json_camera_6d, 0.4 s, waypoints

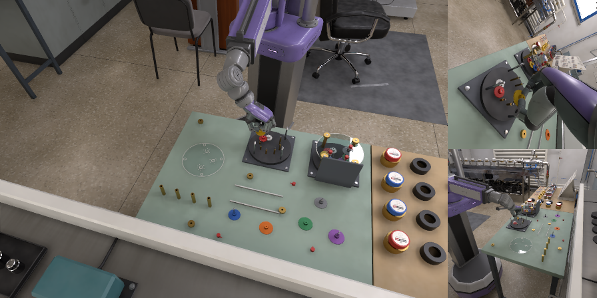R 130 -56 1028, -1 83 56, 99 8 -11, 0, tips 18 36 104, 19 58 104, 7 33 76, -8 30 69, -17 31 61. Base. Camera 852, -4 -63 -77
{"arm": {"position": [0.130, -0.056, 1.028], "rotation": [0.135, -0.559, 0.818, 0.991, 0.081, -0.108], "gripper": 0.000, "thumb": [0.018, 0.036, 0.104], "index": [0.019, 0.058, 0.104], "middle": [0.007, 0.033, 0.076], "ring": [-0.008, 0.030, 0.069], "little": [-0.017, 0.031, 0.061]}, "base": [0.000, 0.000, 0.000]}

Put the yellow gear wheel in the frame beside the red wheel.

{"arm": {"position": [0.133, -0.033, 1.059], "rotation": [0.127, -0.565, 0.815, 0.992, 0.070, -0.105], "gripper": 0.000, "thumb": [0.019, 0.038, 0.103], "index": [0.020, 0.055, 0.102], "middle": [0.006, 0.033, 0.076], "ring": [-0.008, 0.029, 0.068], "little": [-0.016, 0.032, 0.062]}, "base": [0.000, 0.000, 0.000]}
